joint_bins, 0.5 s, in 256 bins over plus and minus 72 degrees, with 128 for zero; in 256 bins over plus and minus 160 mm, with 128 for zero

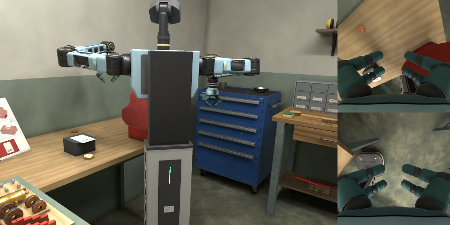R joints 93 89 -105 115 -95 79 -63, 384 -400 165, 0 0 -100, 0 -100 0, 28, tips 19 -22 109, 19 22 109, -19 22 109, -19 -22 109. L joints 101 66 -87 111 -83 99 -36, 446 277 320, 5 1 -100, 13 -99 0, 36, tips 19 26 111, 19 -26 111, -19 -26 111, -19 26 110. Torso joints 764. Base. Camera -1215 237 508, 95 -20 -22, -20 -98 2

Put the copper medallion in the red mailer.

128 128 128 128 128 128 128 65 128 128 128 128 128 128 128 128 128 128 128 128 126 142 129 101 122 133 80 83 128 128 128 128 128 128 128 128 128 128 128 128 128 128 128 128
